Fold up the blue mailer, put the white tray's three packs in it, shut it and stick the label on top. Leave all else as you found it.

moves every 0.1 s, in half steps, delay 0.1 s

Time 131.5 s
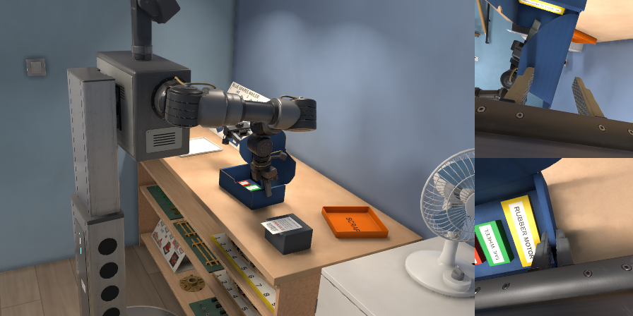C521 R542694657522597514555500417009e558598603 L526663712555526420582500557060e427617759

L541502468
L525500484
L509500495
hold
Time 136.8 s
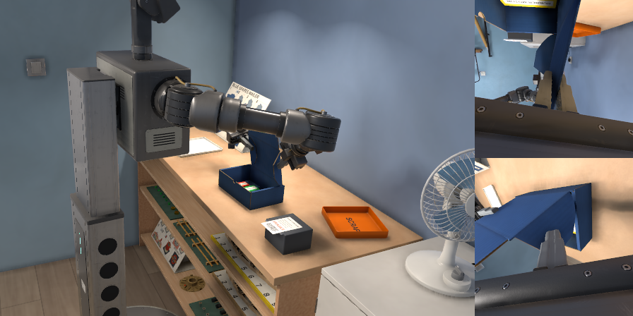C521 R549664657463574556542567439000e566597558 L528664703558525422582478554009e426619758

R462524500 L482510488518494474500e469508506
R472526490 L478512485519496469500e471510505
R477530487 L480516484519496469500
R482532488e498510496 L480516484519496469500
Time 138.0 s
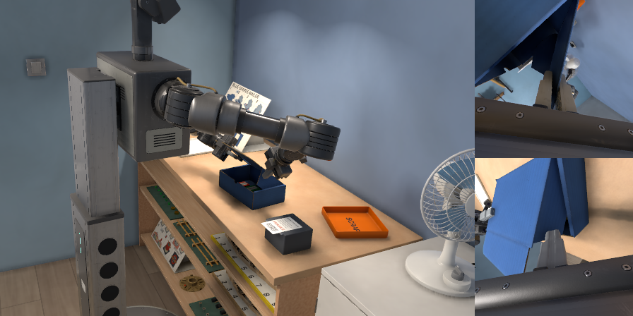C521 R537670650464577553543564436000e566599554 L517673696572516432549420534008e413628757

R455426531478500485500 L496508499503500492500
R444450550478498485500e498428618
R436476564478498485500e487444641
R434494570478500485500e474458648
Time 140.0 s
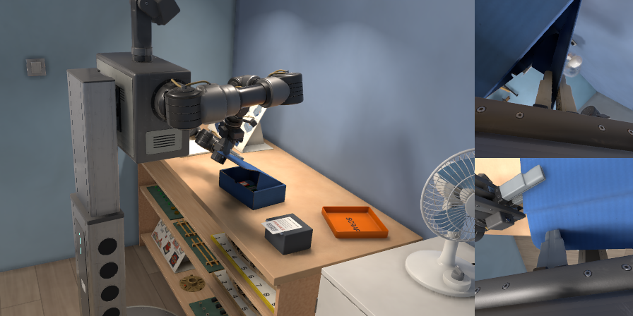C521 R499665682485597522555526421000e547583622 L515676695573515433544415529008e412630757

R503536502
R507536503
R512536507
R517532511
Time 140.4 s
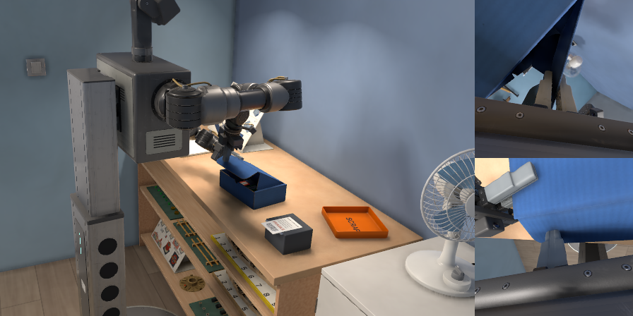C521 R500672682485597521555526421000e547588623 L515676695573515433544415529009e412630757

R521528512
R524522514
R520520513 L494504495500500497500
R512522507 L492510494505500491500
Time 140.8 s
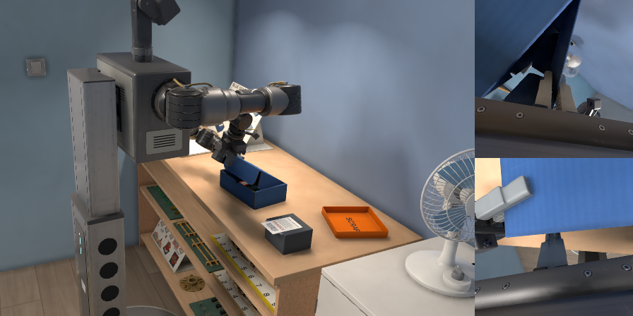C521 R503677685485597521555526421000e547592623 L516675695573514433543415530008e412630757

R503522502 L489516494507502488500
R498522499 L488520493508502486500
R497522498 L488522493510502485500
R495522496 L489520494510502485500
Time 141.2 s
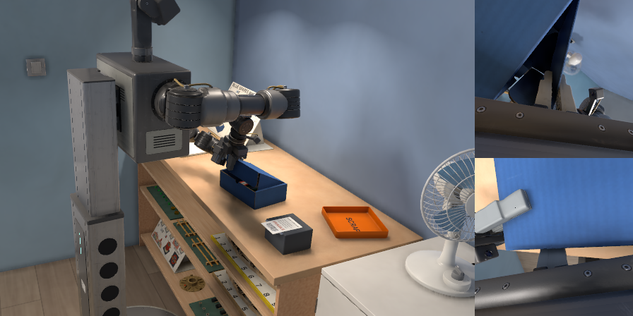C521 R504682685485597521555526421000e547595623 L515677695574511434536410525008e412632756

R492508491 L489520494508500486500
R482486481 L489518494507500488500
R483454473 L492514494506502492500
R496424473e516440487
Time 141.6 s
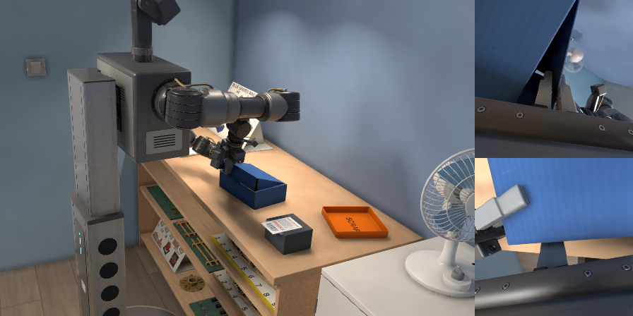C521 R501684683485597521555526420000e547597622 L514680694575508435526405518008e411635754

R522430479
R548464485
R565500493
R567524497
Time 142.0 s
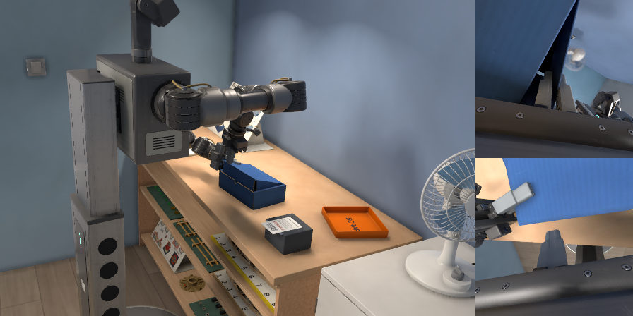C521 R507671678486597522555526421000e552587615 L513681693575508434525405517008e411636754

R550526499
R523512500
hold
hold
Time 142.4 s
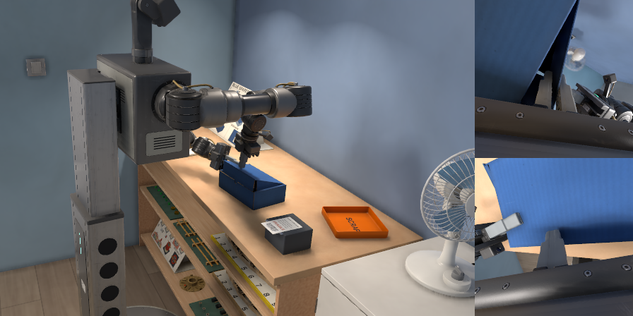C521 R516675678485597521555526421000e554589612 L513681693575508434525405517008e411636754

hold
R498504499 L499502502500500497514
R498508499 L495502506
L479500532500500500500
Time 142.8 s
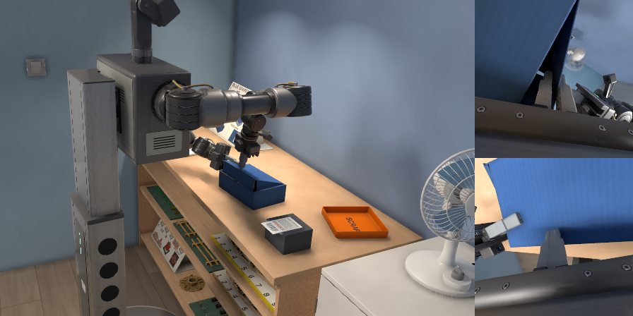C521 R515676678485597521555526421000e554589612 L513681693575508434524404517008e411636754

R499502502 L460496563
L450494578
R497504500 L451496571
R494518495 L471498543
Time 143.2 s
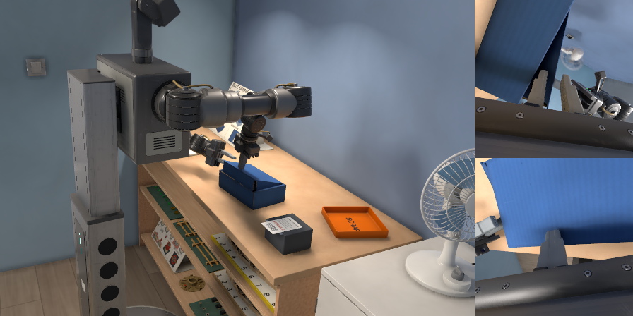C521 R515676678485597521555526420000e554590612 L506680704575508434524404516022e403632757

R489536491 L492498514
R491540493
R494534495 L501500498
R497526498
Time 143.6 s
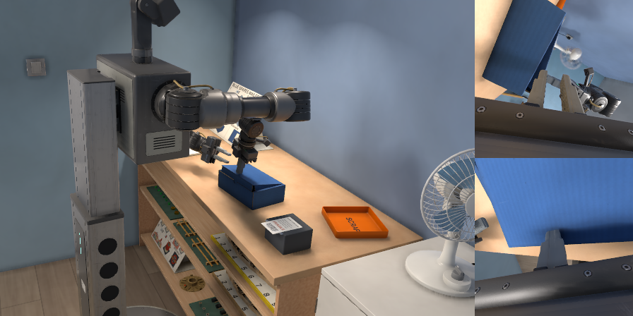C521 R513683677485597521555526421000e553596613 L503680710575508434524404517022e399630758

R498520499
R498514499 L500500500
R498510499
hold
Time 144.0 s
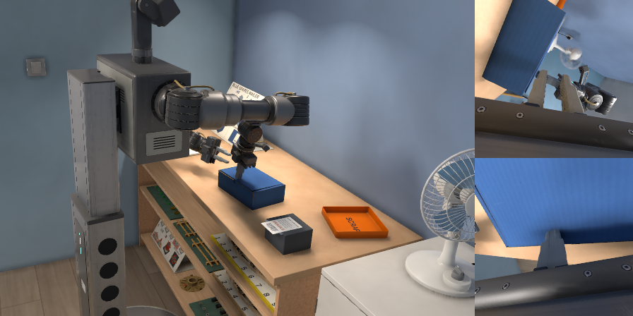C521 R513686676485597521555526420000e553598613 L502680710575508434524404517022e399630758

R501496496502500501524 L500498500502500501513
R502472481508504503500 L501490498512502507500
R506448464516510505500 L504482498527504514500
R510454446527514508500 L508480496533506516500
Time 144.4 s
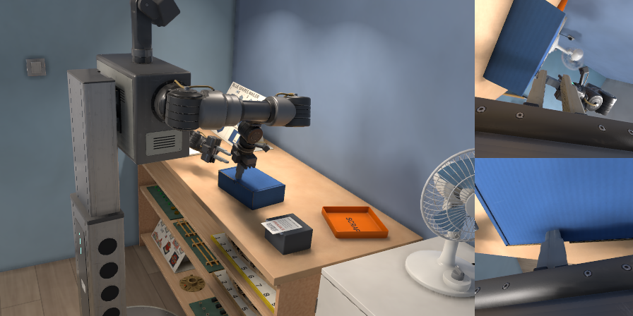C521 R513683674484595525553530420010e557596605 L503679710574515434528405510035e400625761

R510474436531516512500 L511484493535508517500e523436523
R511488432531518512500 L515488494533508519500
R511494432531518512500 L518492497533508519500
R510498433533518513500e506552339 L519498495533506519500
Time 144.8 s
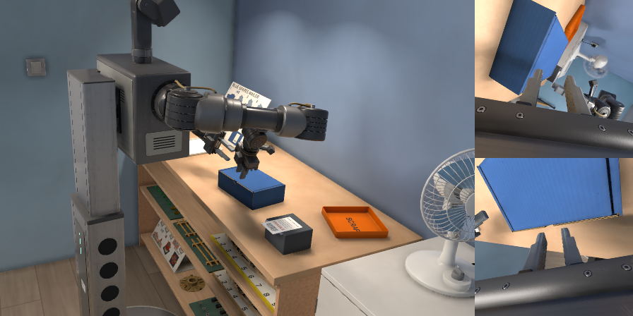C521 R515678662482587545542548423024e564601583 L505676709568537437538409488035e404615764

R510498433533518513500e488556332 L519498495535506517500
R511496432532518511500 L521500493535508517500
R511496432532516511500 L522500495532508518500
R511498432534516512500 L522500495532506518500
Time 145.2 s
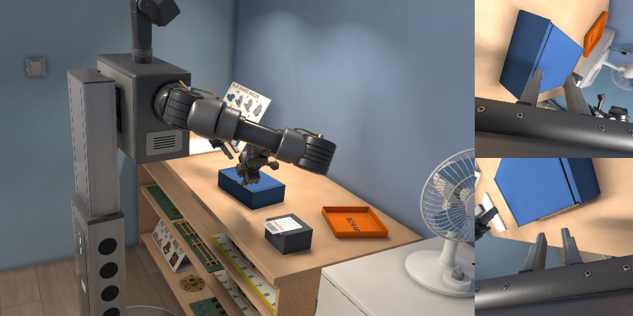C521 R518677646483570569525571434024e559615539 L510675708557563448550423461035e418604765

R510496433534518512500 L519502495535506517500
R510496433534518512500 L518502494535506517500
R511498432534518512500 L519500495533506519500
R513500429531520509500 L522500495533506519500e590452467
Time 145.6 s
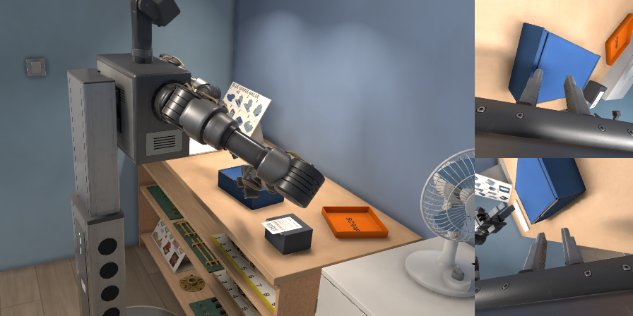C521 R520676633487552584512585449024e548619517 L513676707547579462556439443035e430597763

R514500424529524505500 L522502495533508519500e594448460
R517502414526528500500 L521502493535508517500
R521506407521532496500 L519500495533506516500
R520508404518534497500 L519500495533506516500
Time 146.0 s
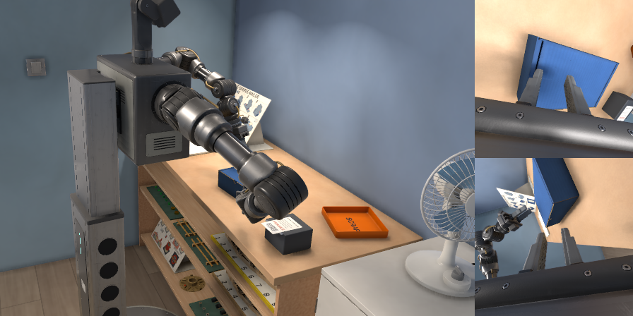C521 R523676616501533594501594467024e536617500 L518676706534592481559463428035e450587754

R522510405518534497500 L519502495533506519500
R524512406519534495500e474512484 L521502493533506519500
R524514406521534496500 L519502495530506517500
R524512406521534496500 L514500496520504511500
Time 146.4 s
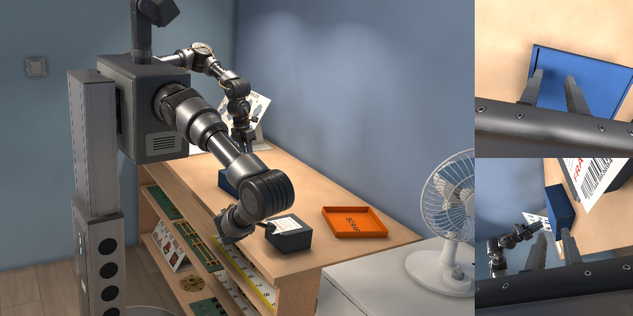C521 R529678592530519594497598481024e527617492 L523676705520598506558494419035e471580735

R521516412518532497500 L501500498
R520538434515526497500e457560499
R518556458512520497500e450568501
R512544479506512499500
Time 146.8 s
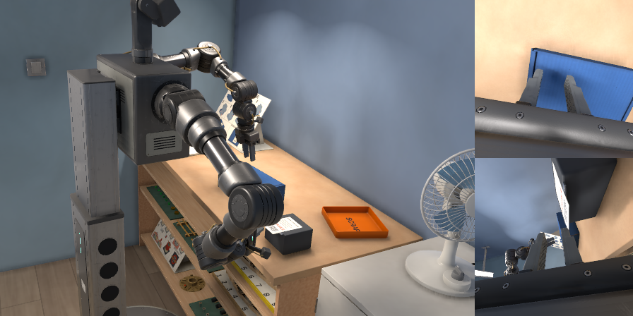C521 R534682576547508588497600493024e521624491 L524676704517598512557500418035e474579733

R504520495
R500506503502502501500
R498502503
hold
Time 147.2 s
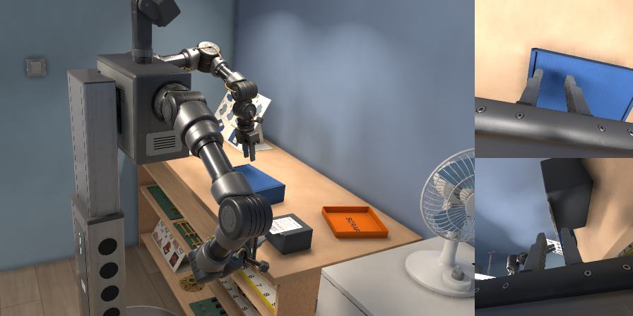C521 R535687573552505585497600496024e517630492 L524676704517598512557500418035e473579733

hold
hold
L501500498
hold
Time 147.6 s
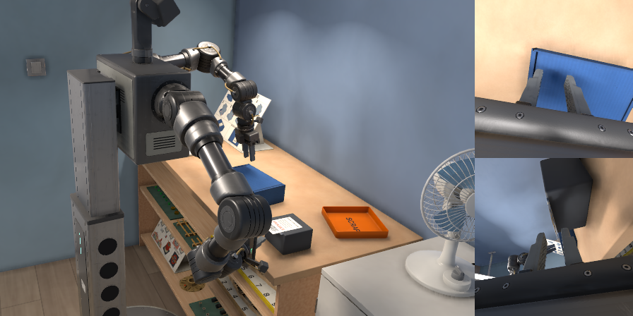C521 R535687573552505585497600496024e517630492 L524676704517598512557500418035e473579733

hold
hold
R510500516e496496505
R521500532e495500506
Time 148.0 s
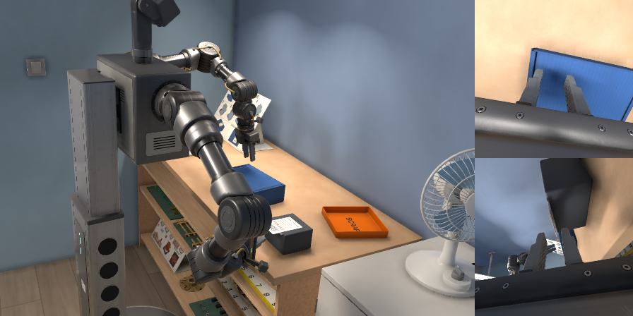C521 R535687573552505585497600496024e517630492 L524676704517598512557500418035e474579733

R523502536e496502505 L500502500
R518502532e499506502
R514498524e502502501
R509500515
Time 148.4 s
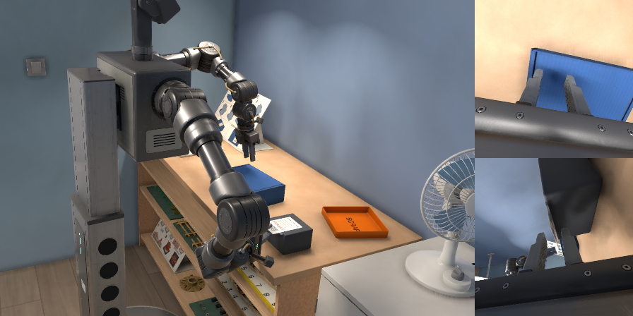C521 R540688581552505585497600496024e516631493 L524677704517598511557500418035e474579732

hold
hold
R500498500498500499476
hold
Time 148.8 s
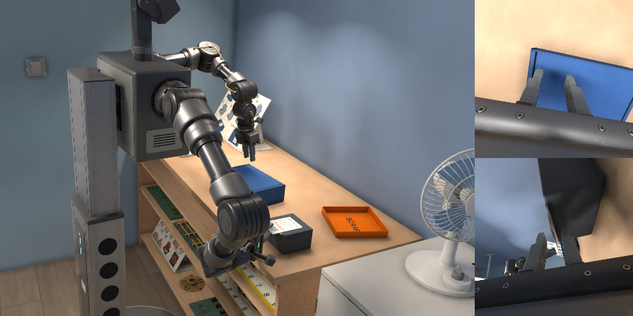C521 R541688582552505585497600496024e516632493 L524677704517598512557500418035e474579732

hold
hold
hold
hold
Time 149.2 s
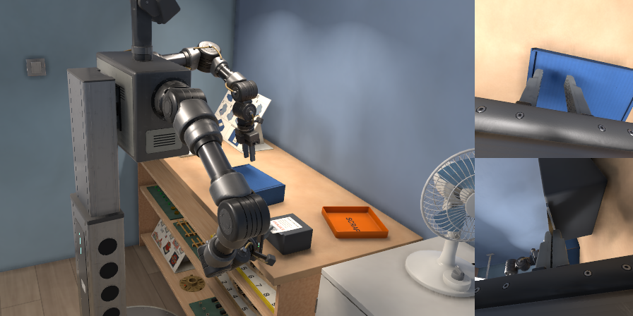C521 R541687582552505585497600496000e516631493 L524677704517598512557500418035e474579732

hold
hold
R492494497
R483480492
R468450482
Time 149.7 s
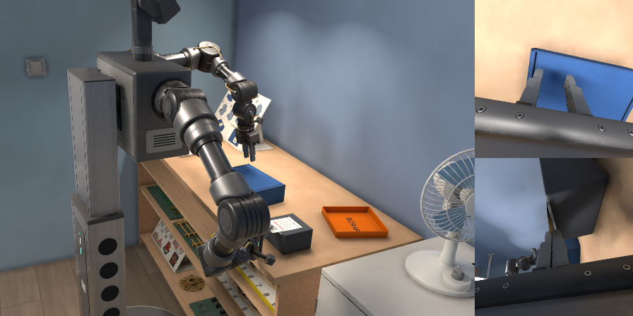C521 R540686581552505585497600496000e516631493 L524677704517598512557500418035e474579732

R459424480
R456416501500498500500
R459426529
R470452563503496500500
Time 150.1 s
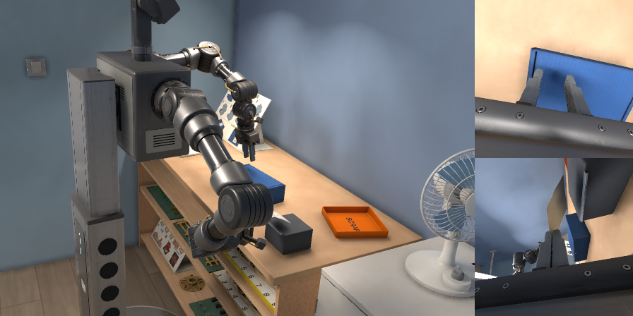C521 R530669581552506585497600495000e517620488 L524676704517598512557500418035e474579732

R482480590
R489494604501496498500
R490498605501494498500
R489500604501494498500e505576555
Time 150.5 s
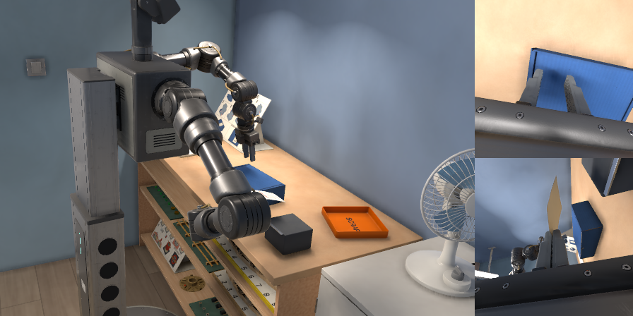C521 R528667599550504586498600496000e516629492 L524677704517598512557500418035e474579732

R488500605503494500500
R490500605
R490500605501496498500
R489498604501494498500
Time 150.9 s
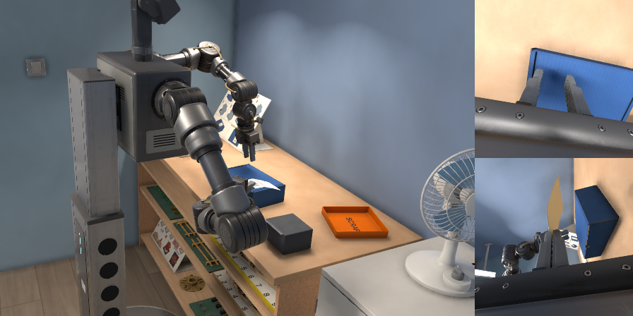C521 R525667622547502588499600498000e516646505 L524677704517598512557500418035e474579732

R489498604
R489500604500496500500e504554591
R489500604500496500500e506548595
R490500602500494500500e504540595
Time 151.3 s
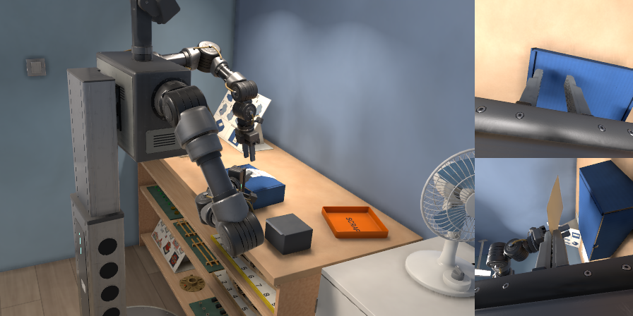C521 R523666648544501590500600499000e516662529 L524676704517598512557500418035e474579732

R490502602e499536594
R490508599501496498500e496532594
R489522591e491526585
R492554558e485518554
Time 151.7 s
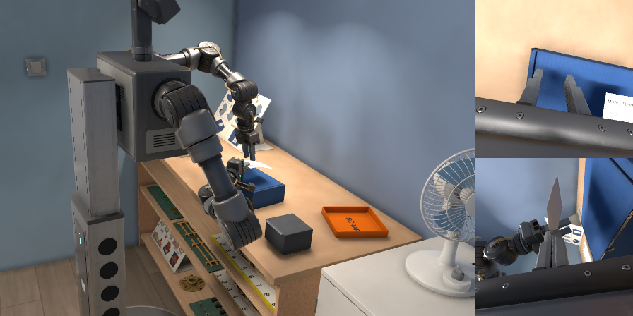C521 R521668667541500591501600500000e516668545 L524677704517598512557500418035e474579732

R497580523
R499570502
R498540496
R498516496
